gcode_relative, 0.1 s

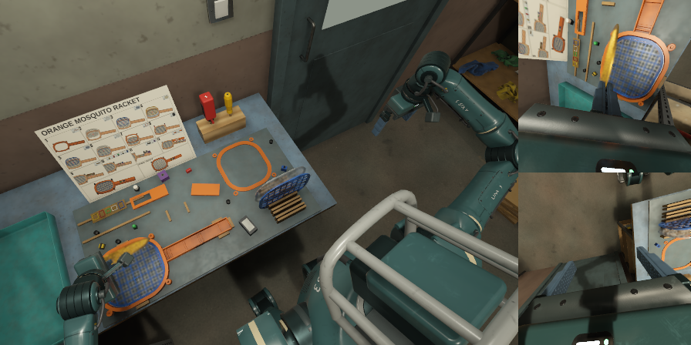R 381 -398 325, 0 0 -100, 0 100 0, 110. L 421 484 202, 50 -1 -87, -87 1 -50, 1. Base. Camera 137 214 989, 38 -25 -89, -48 -87 3

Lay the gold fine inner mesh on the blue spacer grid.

T2 G91 G1 X-0.4 Y0.6 Z-1.6 A0.0 B0.0 C0.0 S0.0
